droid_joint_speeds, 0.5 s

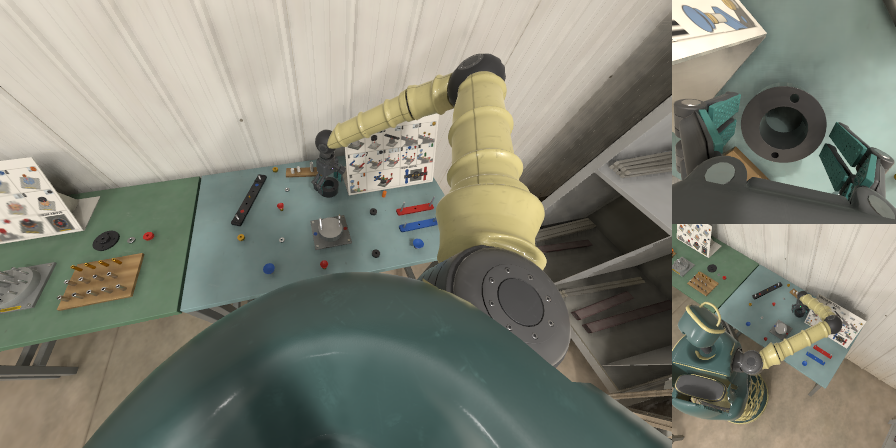R joints 99 53 48 95 93 55 30, 736 -400 37, 0 0 -100, -16 99 0, 107. Torso joints 827. Base. Head -33 57. Camera 110 -39 802, 46 -30 -84, -54 -84 0

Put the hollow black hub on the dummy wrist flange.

[-0.04, -0.02, -0.01, -0.04, 0.00, -0.03, -0.01, 0.25, 0.000, 0.000, 0.000, 0.000, 0.00, 0.00]
